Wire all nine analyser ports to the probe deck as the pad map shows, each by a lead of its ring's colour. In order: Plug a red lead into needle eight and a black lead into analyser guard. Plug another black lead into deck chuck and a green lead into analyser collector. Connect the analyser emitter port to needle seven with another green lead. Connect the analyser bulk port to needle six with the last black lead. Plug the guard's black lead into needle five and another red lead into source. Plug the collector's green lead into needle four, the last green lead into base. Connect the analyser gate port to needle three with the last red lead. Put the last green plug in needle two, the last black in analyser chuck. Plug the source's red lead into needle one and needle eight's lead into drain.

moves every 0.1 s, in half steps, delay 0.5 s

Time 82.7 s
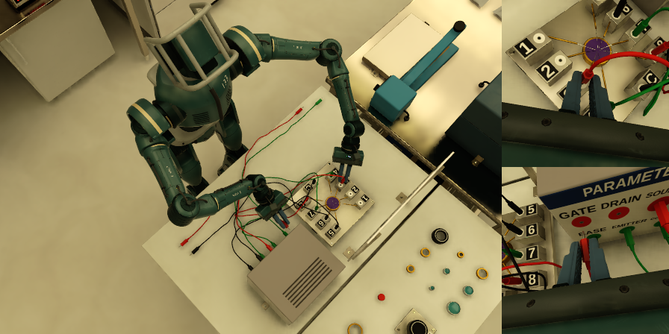C569 R528922355552567447429500430012e443848350 L584929402488575435402500519012e568862505

R512500487 L500518500
R519498480 L501522501501500501500
R526496473 L500530506e500504494
R532494464 L499538507
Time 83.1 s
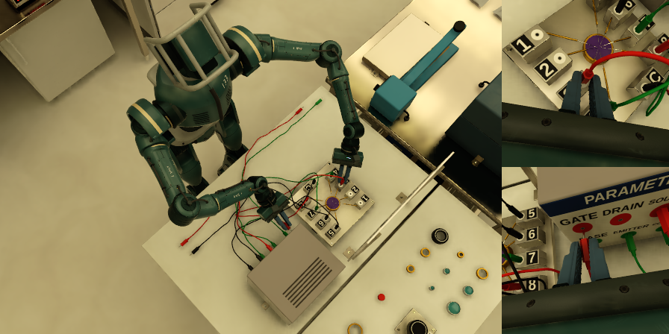C569 R530922353552567447429500430012e443848350 L584931402488575436402500519012e568863504

R523496473 L497540511
R522496474497502497500 L497538511
R523496473 L497540511
R519496477 L497534509
